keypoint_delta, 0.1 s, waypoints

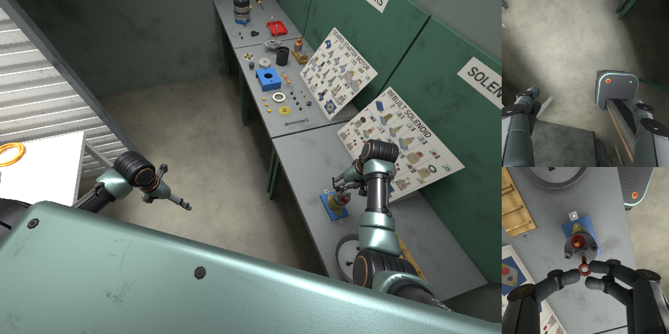R 353 713 325, -2 100 1, -100 -2 1, 8, tips 0 -15 130, 12 13 131, -12 7 130. L -288 681 254, 0 100 0, 97 0 -25, 126, tips 0 75 145, 12 -74 147, -12 -74 147. Base. Camera 1660, 0 86 50, 100 0 0

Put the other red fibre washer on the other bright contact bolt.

R501512500492500498507500498t500502499i500495497m500500500 L501500500499500500499500500 B500500500
